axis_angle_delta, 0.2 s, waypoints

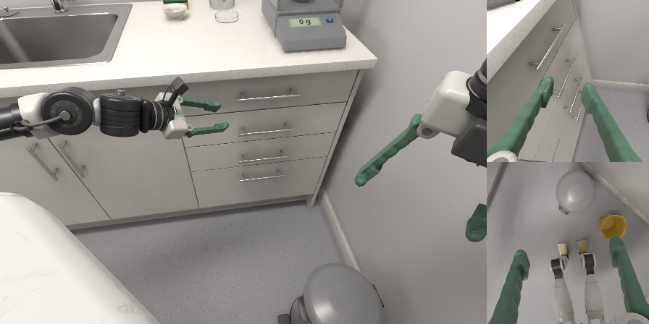R 512 -26 990, 0 0 -100, 0 -100 0, 124. L 619 423 845, 86 -24 -46, -45 -78 -43, 45. Camera 224 46 1278, 53 39 -75, 59 -80 0

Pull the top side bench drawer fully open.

right position: 0.0 0.0 0.0
left position: 2.0 -0.8 -1.1; rotation: 0.70 -0.72 0.05 11.1
